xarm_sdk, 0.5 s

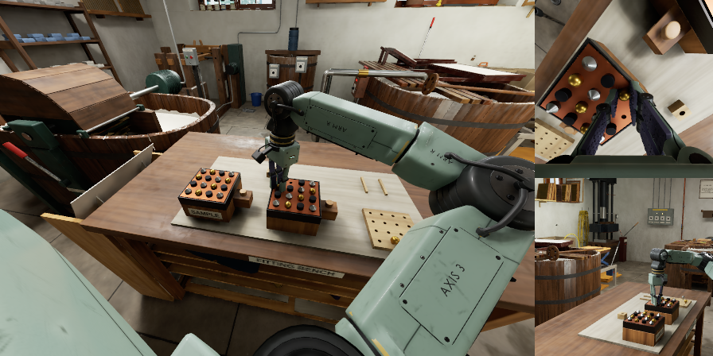R 600 218 121, 0 0 -100, 42 91 0, 18. Base. Camera 230 43 485, 66 39 -64, 51 -86 0
arm.set_servo_cartesian([600.4, 218.1, 121.4, 179.9, 0.0, 155.0])
arm.set_gripper_position(126)
base.move(0.0, 0.0, 0.0)

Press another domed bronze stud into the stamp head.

arm.set_servo_cartesian([600.3, 218.2, 124.4, 179.9, 0.0, 155.0])
arm.set_gripper_position(227)
base.move(0.0, -0.1, 0.0)
